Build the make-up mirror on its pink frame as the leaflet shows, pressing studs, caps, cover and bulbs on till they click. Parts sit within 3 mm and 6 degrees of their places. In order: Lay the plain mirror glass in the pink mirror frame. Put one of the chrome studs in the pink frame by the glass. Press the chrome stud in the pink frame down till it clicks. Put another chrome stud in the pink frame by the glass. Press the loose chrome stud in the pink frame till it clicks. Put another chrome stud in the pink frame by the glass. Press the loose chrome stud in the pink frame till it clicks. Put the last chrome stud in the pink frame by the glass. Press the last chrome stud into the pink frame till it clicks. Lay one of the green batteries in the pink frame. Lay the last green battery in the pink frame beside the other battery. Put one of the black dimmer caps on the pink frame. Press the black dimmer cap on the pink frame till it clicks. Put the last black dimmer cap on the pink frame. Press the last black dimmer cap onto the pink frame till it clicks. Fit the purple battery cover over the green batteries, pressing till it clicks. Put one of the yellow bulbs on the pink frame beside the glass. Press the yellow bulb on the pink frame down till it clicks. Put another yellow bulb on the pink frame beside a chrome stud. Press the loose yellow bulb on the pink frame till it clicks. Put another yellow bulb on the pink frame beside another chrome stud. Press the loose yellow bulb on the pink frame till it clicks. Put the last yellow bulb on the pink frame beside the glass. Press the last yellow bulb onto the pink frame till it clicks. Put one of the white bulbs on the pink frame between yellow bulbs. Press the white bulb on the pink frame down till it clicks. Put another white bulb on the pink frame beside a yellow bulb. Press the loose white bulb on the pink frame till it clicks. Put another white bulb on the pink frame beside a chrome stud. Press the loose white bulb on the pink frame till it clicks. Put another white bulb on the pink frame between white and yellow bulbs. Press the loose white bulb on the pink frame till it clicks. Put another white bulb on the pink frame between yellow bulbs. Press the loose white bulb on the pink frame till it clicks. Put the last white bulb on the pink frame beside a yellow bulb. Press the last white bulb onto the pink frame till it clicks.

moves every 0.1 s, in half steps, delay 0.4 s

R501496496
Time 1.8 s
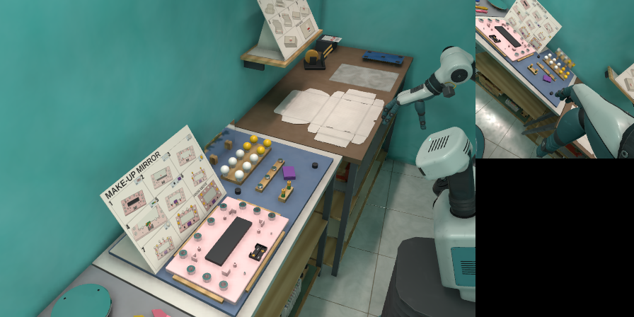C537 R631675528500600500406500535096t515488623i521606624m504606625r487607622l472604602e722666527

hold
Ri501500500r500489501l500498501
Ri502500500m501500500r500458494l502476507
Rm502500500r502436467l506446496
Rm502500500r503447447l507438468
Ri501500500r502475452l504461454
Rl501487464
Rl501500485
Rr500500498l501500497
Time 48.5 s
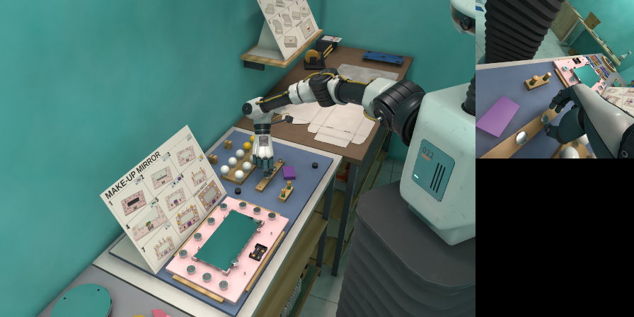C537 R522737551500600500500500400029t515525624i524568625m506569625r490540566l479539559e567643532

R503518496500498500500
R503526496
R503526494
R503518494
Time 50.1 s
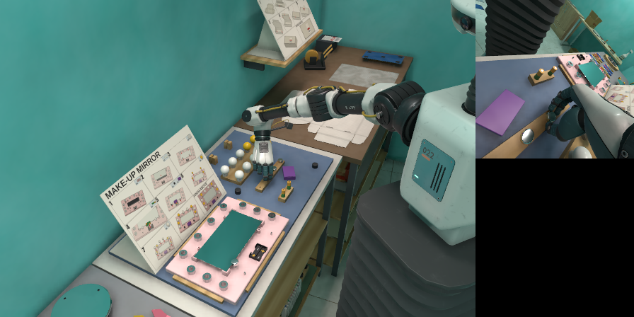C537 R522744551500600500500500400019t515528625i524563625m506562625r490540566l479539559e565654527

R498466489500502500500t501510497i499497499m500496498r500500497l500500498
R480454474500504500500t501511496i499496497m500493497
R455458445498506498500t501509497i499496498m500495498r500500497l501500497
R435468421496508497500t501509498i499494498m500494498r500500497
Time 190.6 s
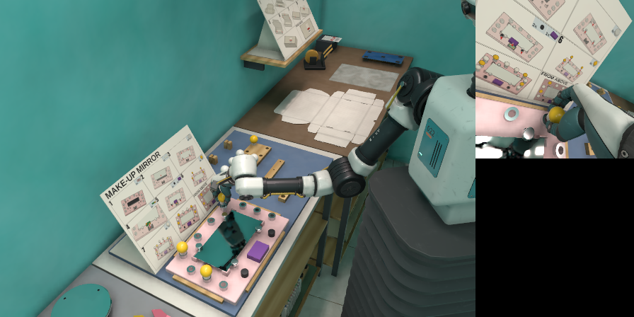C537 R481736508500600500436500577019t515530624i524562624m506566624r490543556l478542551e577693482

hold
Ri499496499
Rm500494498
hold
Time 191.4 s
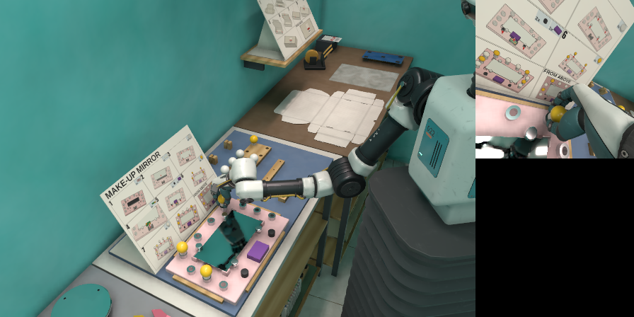C537 R481739508500600500436500577014t515533623i523560624m506563624r490543556l478542551e577693482

R502484498
R502488498
hold
hold
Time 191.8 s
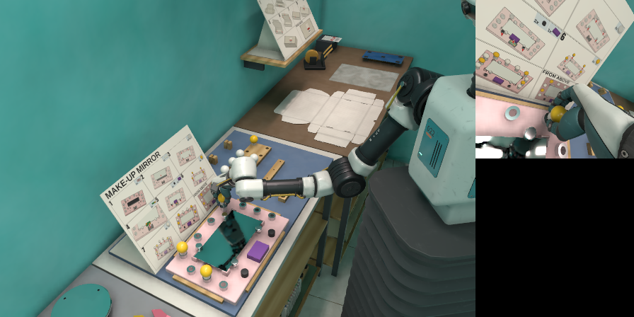C537 R481737508500600500436500577014t515533623i523560624m506563624r490543556l478542551e577693482

hold
R502498498504500501500
R502500500508500499500
R502502498
R502502500
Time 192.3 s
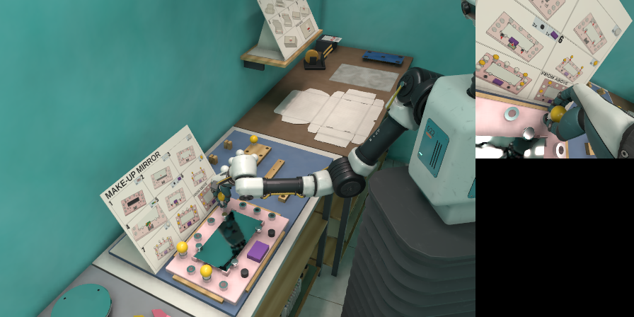C537 R481736508500600500436500577014t515533623i523560624m506563624r490543556l478542551e577693482

R502504500502500500500
R502506500
R502506498i499495499
R502508498
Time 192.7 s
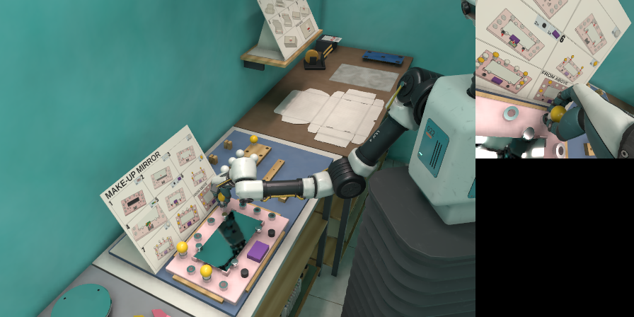C537 R481736508501600503436498577014t515533623i523560624m506563624r490543556l478542551e577693481

R502510500
R502508500t499505499i500498499m501497499
R502504500t499507498
Rt499509498i500497499m500497499
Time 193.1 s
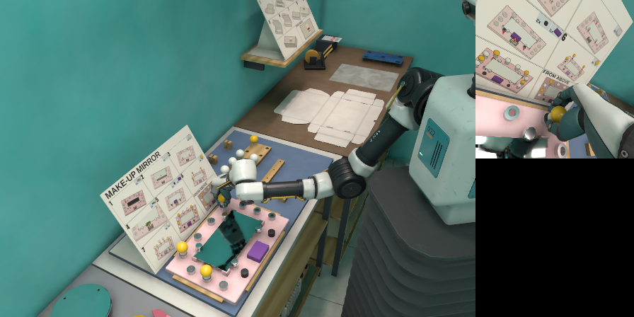C537 R481738508500600504436497577014t515532623i523559624m506563624r490543556l478542551e577693481

R502496500t499511497
Rm500496499
Rt499511497i499496499
hold
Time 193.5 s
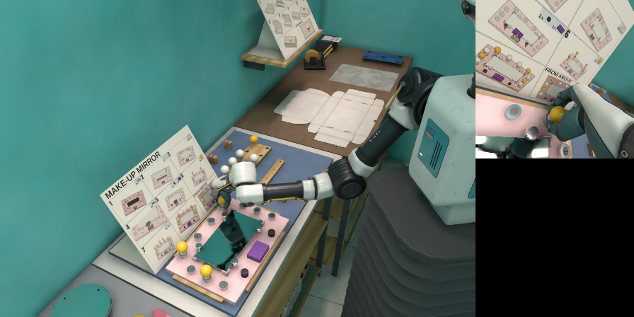C537 R481740508500600504436497577014t515531624i523559624m507562624r490543556l478542551e577693481

hold
hold
Rt500507498i500498499m500498499
Rt500501500i500499500m500499500
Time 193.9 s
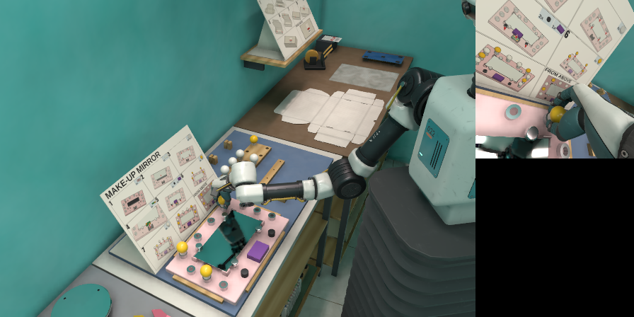C537 R481740508500600504436497577014t515532624i523559624m506562624r490543556l478542551e577693481

Rt500498500i500502500m500502500
Rt500496500i500504500m500504500
Rt500492500i500510500m500509500r500499501l500499501
R502496500t500488500i500514501m500511501r500499502
Rt500491500r500498506l501498505
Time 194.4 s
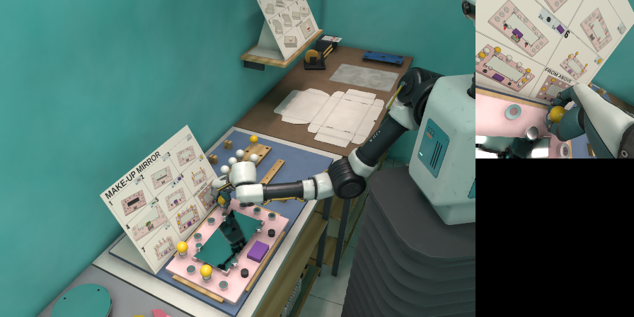C537 R481740508500600504436497577014t515531624i524559624m507562624r490543556l478542551e577693481

Ri500507501r500499504l501499504
Rm500502500r500497504l501499506
Rr500499505
R502492498l500499504
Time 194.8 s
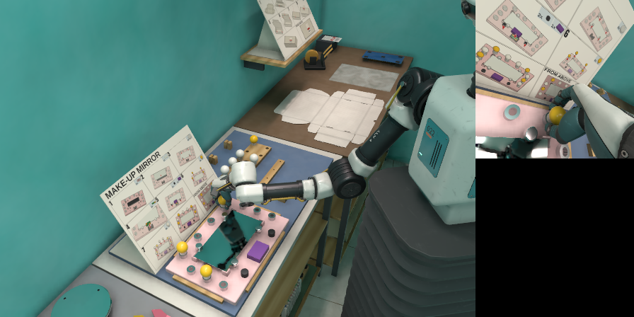C537 R481740508501600504436497577031t515523624i524568624m507570625r490542557l478541551e577693481

R502482498l500500502
R502474498l500500501
R504472499r500500501
R504470499
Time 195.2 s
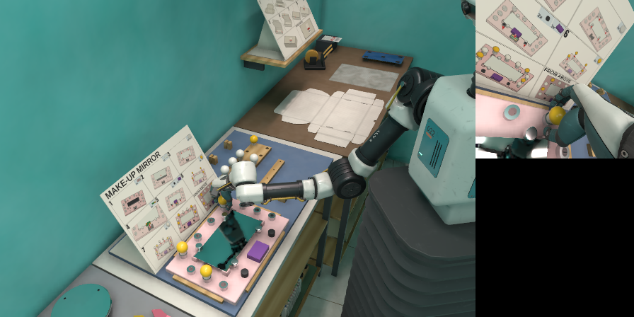C537 R481740508501600504436497577042t515518624i524575625m507575625r490540563l479540557e577693481

R503470496
R503472496
R502472498
R502474498t500509500i500491500m500491500
